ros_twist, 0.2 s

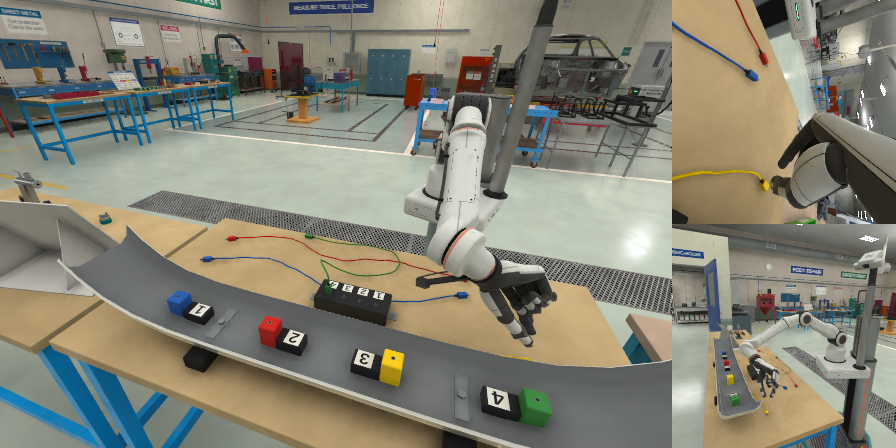R 582 400 73, 2 65 -76, -100 -1 -3, 5, tips 22 47 176, 22 85 178, 9 62 105, -14 57 94, -30 56 85. Base. Camera 1200 372 580, -68 -55 -48, -63 77 2

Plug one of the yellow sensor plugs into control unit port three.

twist: {linear: {x: -0.008, y: 0.065, z: -0.031}, angular: {x: 0.23, y: 0.13, z: -0.11}}
gripper: {position: 0.005}
thumb: {thumb_x: 0.000, thumb_y: 0.000, thumb_z: 0.000}
index: {index_x: 0.000, index_y: 0.000, index_z: 0.000}
middle: {middle_x: 0.000, middle_y: 0.000, middle_z: 0.000}
ring: {ring_x: 0.000, ring_y: 0.000, ring_z: 0.000}
little: {little_x: 0.000, little_y: 0.000, little_z: 0.000}
cmd_vel: {linear: {x: 0.000, y: 0.000}, angular: {z: 0.00}}
